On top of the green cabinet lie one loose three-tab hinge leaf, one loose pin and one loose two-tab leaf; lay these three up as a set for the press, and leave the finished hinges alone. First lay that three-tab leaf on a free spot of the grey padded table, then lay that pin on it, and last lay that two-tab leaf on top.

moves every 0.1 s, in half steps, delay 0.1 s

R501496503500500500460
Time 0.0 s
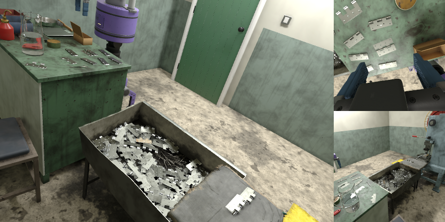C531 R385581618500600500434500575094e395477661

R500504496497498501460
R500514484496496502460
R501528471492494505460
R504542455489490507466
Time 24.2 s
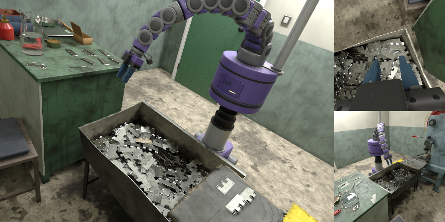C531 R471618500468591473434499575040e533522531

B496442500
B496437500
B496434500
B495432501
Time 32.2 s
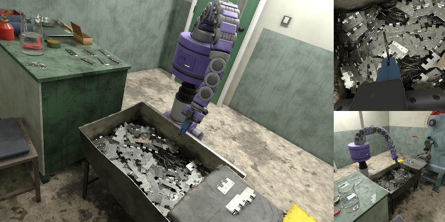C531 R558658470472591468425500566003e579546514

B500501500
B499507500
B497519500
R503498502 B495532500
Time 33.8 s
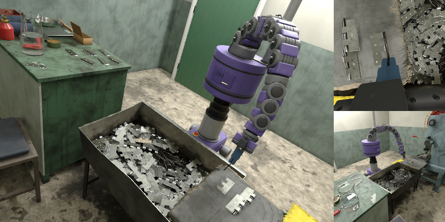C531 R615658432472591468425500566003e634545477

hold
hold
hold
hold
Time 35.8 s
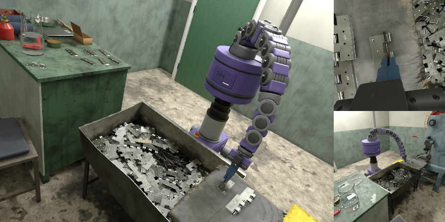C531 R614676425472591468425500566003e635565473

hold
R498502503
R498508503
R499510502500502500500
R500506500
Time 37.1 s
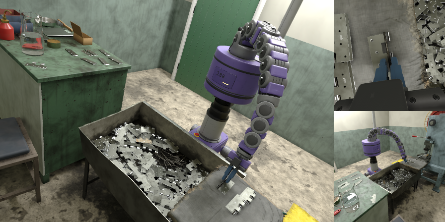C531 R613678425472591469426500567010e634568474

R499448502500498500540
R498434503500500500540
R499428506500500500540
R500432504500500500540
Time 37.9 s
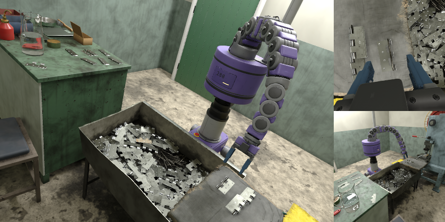C531 R613657425472591468425500566072e634547474

hold
hold
R501496503
R498494499
R495490490496498500500
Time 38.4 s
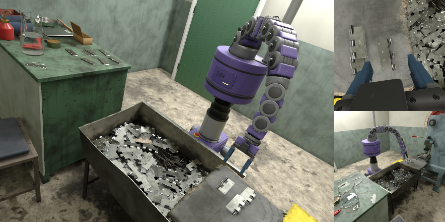C531 R613657425472591469425500566072e634547473

R488484477491494499500
R482478464487492499500
R479470450483488497500
R473464440481484496500
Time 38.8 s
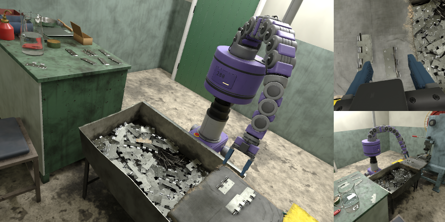C531 R610654418474588461422505563072e631546473

R469456435479482497500
R464448432478480498500
R463442433476476497500
R458438438477472496500
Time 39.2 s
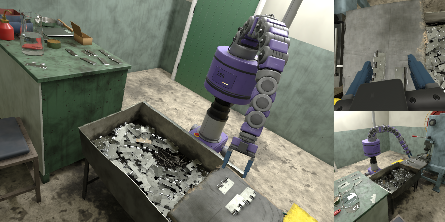C531 R603645403482582446414515550072e622545473

R458436446479470497500
R455436459482468499500
R452440476488466500500
R448444490492466502500
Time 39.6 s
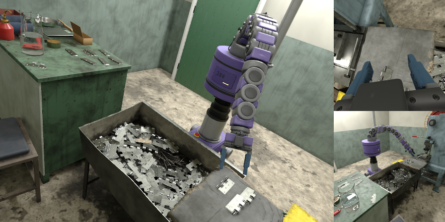C531 R594632392497574433406521527072e607541475

R443448505496468502500
R437456520501468505500
R432466536508470507500
R422472549513474510500
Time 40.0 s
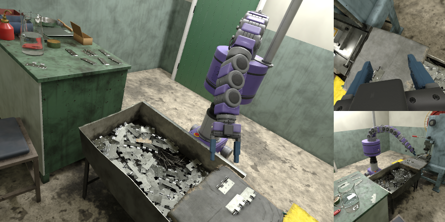C531 R581623394510574434402517504072e591537479

R413476560516478512500
R407482570521482512500
R401486578524486514500
R398488581526490515500
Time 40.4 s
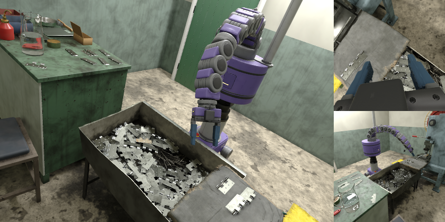C531 R562620408512584447401509491072e577532484

R397486582526494515500
R401488583526498515500
R407486581526502515500e461490523
R416484573522504513500
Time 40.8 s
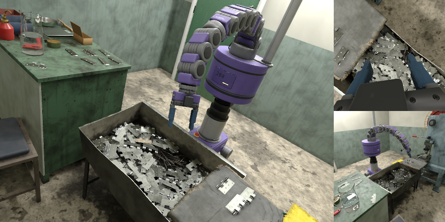C531 R540618425503593464401499488072e567528490

R428484566519504511500
R445488553515504509500
R457488540512504507500
R475492527507502504500
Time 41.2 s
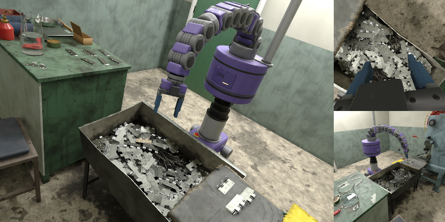C531 R526615438495597476401493491072e561525494

R492496514503500502500
hold
R502498501
hold
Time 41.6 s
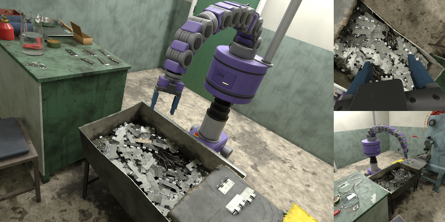C531 R523615441493597479401491491072e560524495

hold
hold
hold
R502496501
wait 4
B501497500
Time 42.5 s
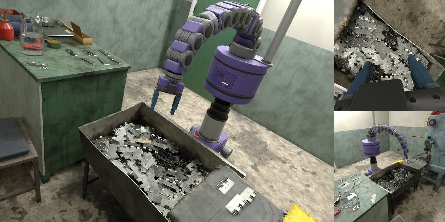C531 R524615440493598479401491491072e560524495

B502491500
B503484500
B504478500
B505472500
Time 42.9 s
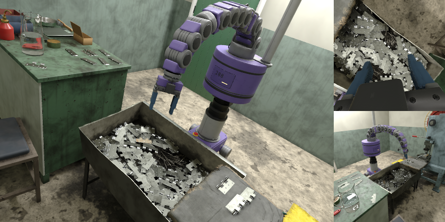C531 R521615442493598479401491491072e557524497

B506467501
B507462501
B508457500
B509452500
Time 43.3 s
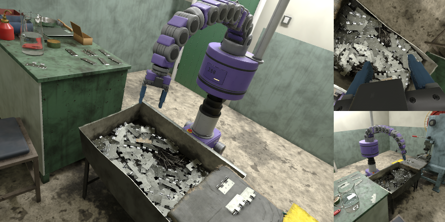C531 R509615450493597479401491491072e545524505

B510448500
B511443501
B511440501
B512437500
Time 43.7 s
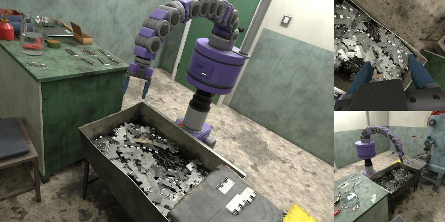C531 R489615461493598479401491491072e525524516

B512435500
B513432501
B513430501
B514428500
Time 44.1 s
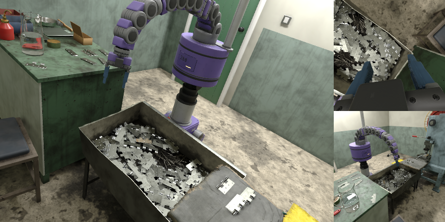C531 R462615478493597479401491491072e495524535

B514428500
B513428500
B513427501
B514428501
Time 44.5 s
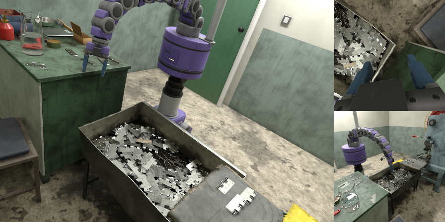C531 R438615493493598479401491491072e474524548

B514429501
B513432500
B512434500
B512436500
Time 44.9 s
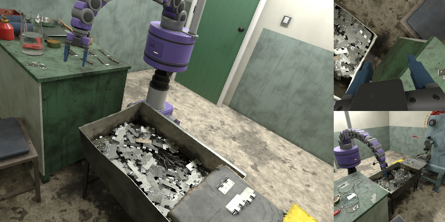C531 R411615509494597479401491491072e448524564

B511439501
B511442501
B510447500
B509451500
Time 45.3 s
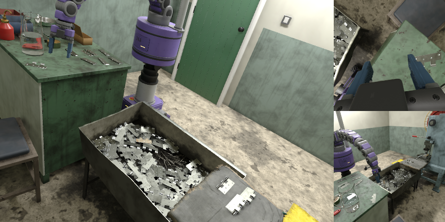C531 R388615523494597479401491491072e425524578

B508456500
B508460500
B507465500
B505471501
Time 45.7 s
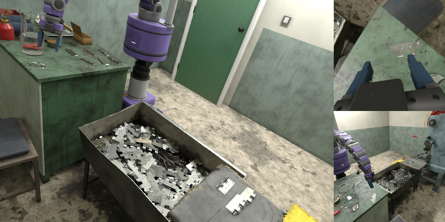C531 R371615534494597479401491490072e408524588

B504477501
B504483500
B502489500
B501495500
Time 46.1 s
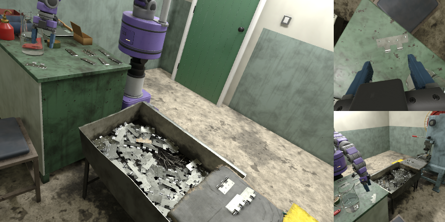C531 R362615539494597478401492490072e399524594

hold
hold
hold
hold
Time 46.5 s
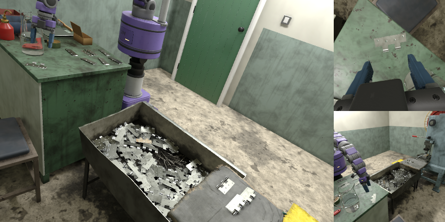C531 R361615539494598479401491490072e398524594

hold
hold
R500512500500500500460
R502528497500500500460
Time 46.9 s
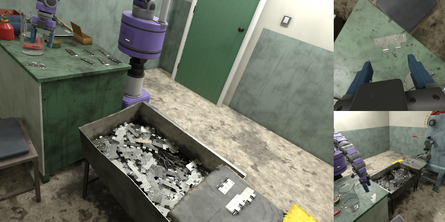C531 R361615540494598479401491490072e397524594

R505550491500500500461
R504562489
R503566490
R502558492
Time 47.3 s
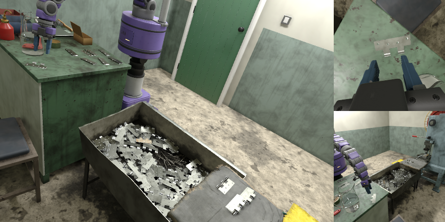C531 R362626538494598479401492490042e397534592

R505544496
R501532498497502501500
R498520499
R499516502
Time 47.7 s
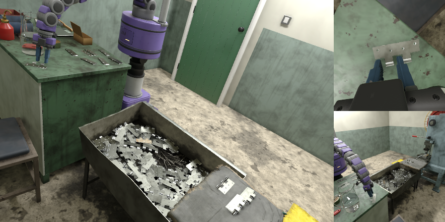C531 R363637536494598479401492491030e398545591

R499510502
hold
hold
hold
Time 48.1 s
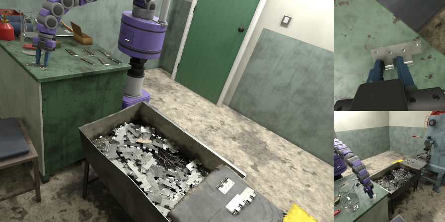C531 R362639536493597478401491491030e398548591

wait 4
R498496503500500500470
hold
hold
R501498503
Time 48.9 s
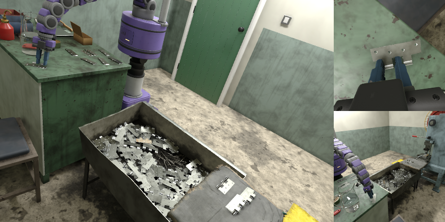C531 R362639536493597478401491491020e397548591

hold
hold
R502488501
R502472501
R516456500500496500500
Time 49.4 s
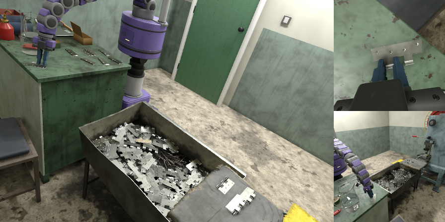C531 R362639536493597479401491491017e397547591

R542446500502490501500
R572452497503484502500
R594476496503478502500
R605492496504476500500
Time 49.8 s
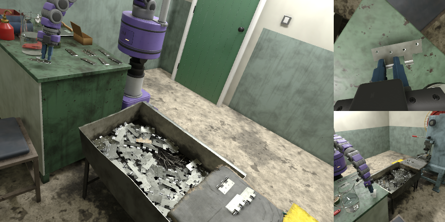C531 R371630535494598479402490484017e402534590

R607498497506474501500
R608494495505474503500
R610498496504476500500
R605494496504476500500
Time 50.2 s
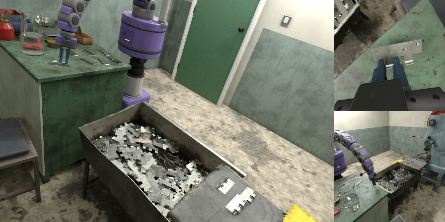C531 R395629534495598482407489466017e417527585

R604496497506476501500
R605498496503476502500
R606506494503476502500
R605518496504476500500
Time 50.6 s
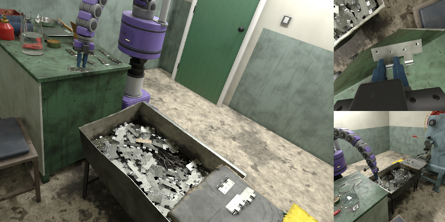C531 R418629532497599484414489449017e432524581

R600532497504476500500
R593546497504478500500
R585558498502480501500
R576562497500482500500
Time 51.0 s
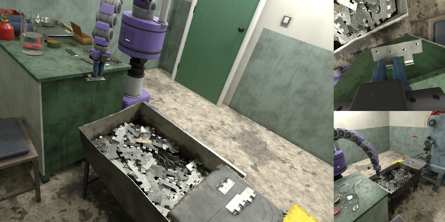C531 R440637531498599488425491435017e447529577

R567560498500484500500
R552550499500488500500
R538534499500492500500
R521518503500496500500
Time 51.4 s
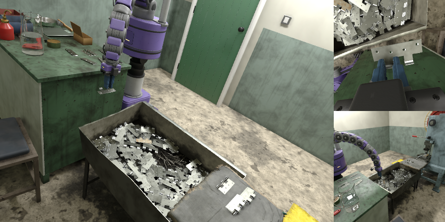C531 R454650529499599489433491426017e455541575

R508504502
hold
hold
hold
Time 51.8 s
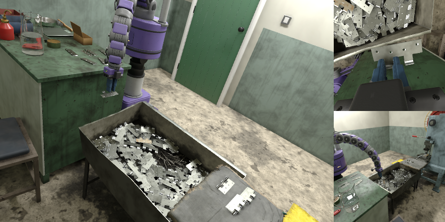C531 R457653529499599489435491425017e457544575

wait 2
B500503500
B499509500
B498515500
B497521500
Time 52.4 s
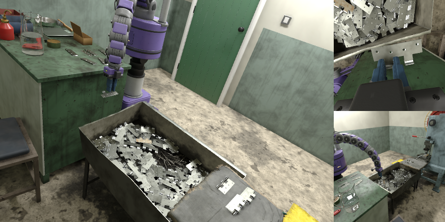C531 R458653529500599489434491425017e458544574

B496527499
B496533499
B495538500
B495542500
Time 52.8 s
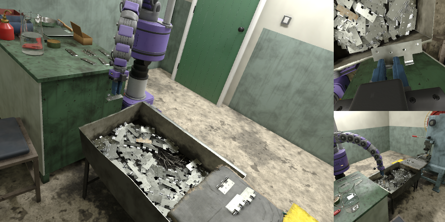C531 R467653523500599489434491425017e467544567

B494547499
B493552499
B492556499
B492559499
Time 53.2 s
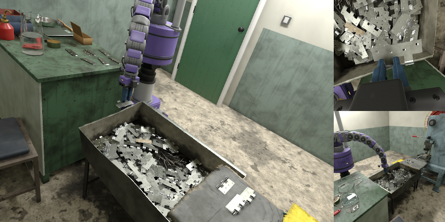C531 R486653509500599489434491425017e489544552

B492563499
B492566500
B491568500
B491570499
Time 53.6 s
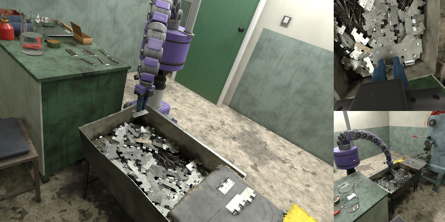C531 R506653495499599489434491425017e506544540

B491571499
B491573499
B490573499
B490574499
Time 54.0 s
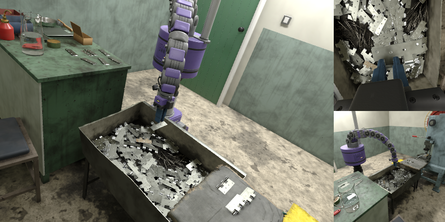C531 R531653477499599489434491425017e531544522

B491572499
B491571499
B491569500
B491567500
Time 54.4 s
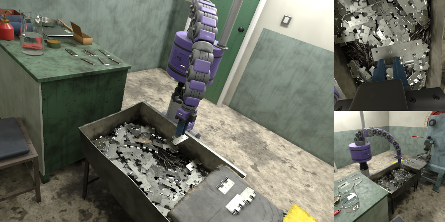C531 R557653459499599489434491426017e557544504

B491565499
B492562499
B493558499
B493554499
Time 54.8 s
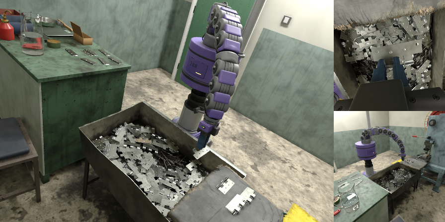C531 R583653441499599489434491426017e585544484

B493550500
B494545500
B495540499
B495536499
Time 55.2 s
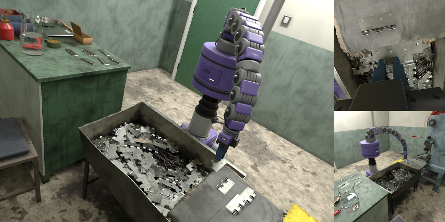C531 R599653430499599489434491426017e598544475

B496530500
B497524500
B498518500
B498512500
